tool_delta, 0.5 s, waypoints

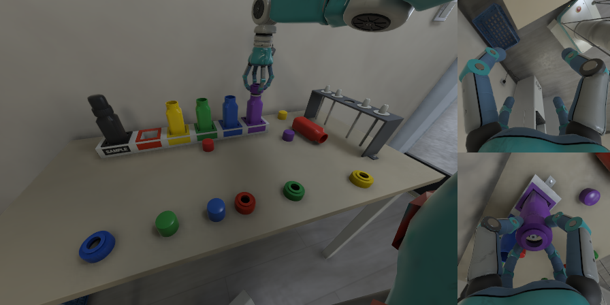R 107 161 609, -2 100 2, 16 2 -99, 45, tips 0 -28 122, 29 0 122, 0 30 122, -29 0 122. L -425 18 -57, 0 100 -1, 81 1 59, 100, tips 0 57 123, 57 0 123, 0 -57 123, -57 0 123. Base. Head -36 38. Camera 343, 0 62 79, 100 0 0

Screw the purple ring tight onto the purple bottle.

R500500516500500500486t500527486i464500479m500462479r537500478 L500500500500500500501t500500500i500500499m500500499r500500499 E500499
